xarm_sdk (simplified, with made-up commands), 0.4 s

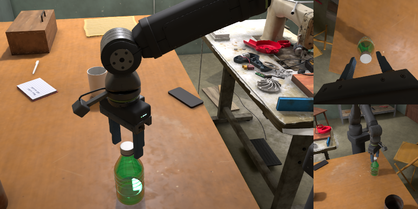R 174 600 163, 0 0 -100, 92 39 0, 62. Camera -330 754 606, 77 -34 -54, -41 -91 0
arm.set_servo_cartesian([174.0, 600.0, 162.9, -179.9, 0.1, 112.9])
arm.set_gripper_position(476)

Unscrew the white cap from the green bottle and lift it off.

arm.set_servo_cartesian([174.1, 600.3, 162.9, -179.9, 0.0, 112.9])
arm.set_gripper_position(167)
